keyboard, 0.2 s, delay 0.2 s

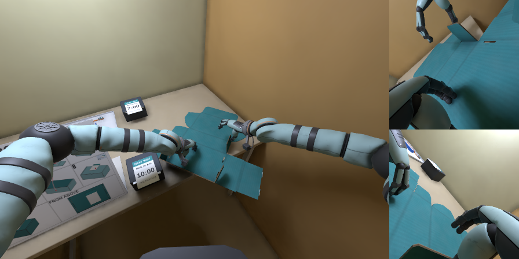R 146 509 464, -23 94 26, -61 -35 71, 62, tips 12 2 104, 18 77 105, 3 77 105. L -22 568 385, 1 100 1, -61 1 -80, 62, tips 13 -2 105, 18 -77 106, 4 -77 105. Base. Head -2 40. Camera 1383, 0 72 69, 100 0 0

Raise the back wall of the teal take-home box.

R> a16 f15 w8 k1 l1 x2 L> x1
